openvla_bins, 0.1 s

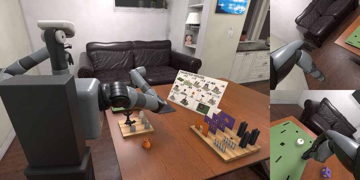R -15 -21 1324, -4 87 50, -33 -48 81, 19, tips 18 28 123, 25 63 125, 6 63 124, -14 43 56. L -501 -187 1120, -1 91 42, 6 42 -91, 96, tips 17 13 122, 29 -106 123, 6 -107 125, -18 -107 121. Base. Camera 673, 1 -91 -42

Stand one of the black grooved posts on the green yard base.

128 127 128 124 126 129 10 128 128 128 128 128 128 128 128 128 128 128 128 128 128 128 128 128 128 255 128 128 128 128 128 128 128 128 128 128 128 128 128 128 128
